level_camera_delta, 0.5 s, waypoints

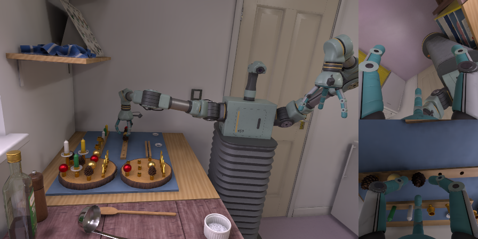R -304 478 1318, 0 100 0, -40 0 -92, 50, tips 0 -33 147, 29 17 147, -29 16 146. L 586 150 859, 0 100 0, -100 0 1, 142, tips 0 82 147, 71 -41 147, -71 -41 147. Base. Camera 568, 2 27 96, 100 -8 0

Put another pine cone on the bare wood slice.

R501534500500500500499t500500500i500500500m500500500 L500500500 B500500500
